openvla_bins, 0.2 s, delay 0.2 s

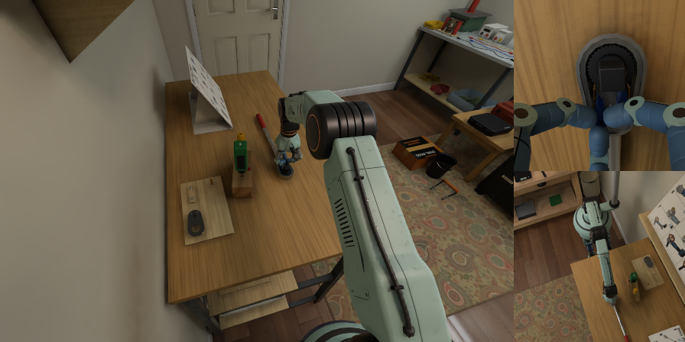R 119 -41 929, 3 65 76, -95 -21 23, 8, tips 0 -11 132, 11 6 132, -10 5 132. Base. Head -16 48. Camera 702, 0 -67 -74

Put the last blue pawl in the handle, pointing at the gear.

128 131 131 128 128 128 0 128 128 128 128 128 128 128 128 128 128 128 128 128 128
